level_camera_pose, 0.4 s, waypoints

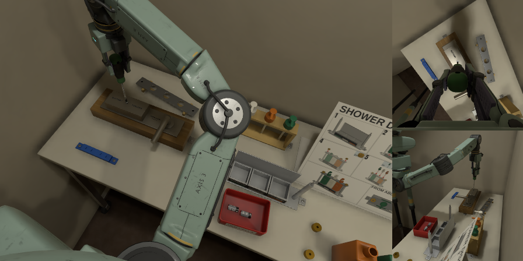R -187 539 534, -7 100 8, 79 1 61, 31. Base. Camera 797, 6 85 52, 100 -7 0
R453635383493600508579501561031 B500500500

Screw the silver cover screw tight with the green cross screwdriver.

R453636383500600500579500561027
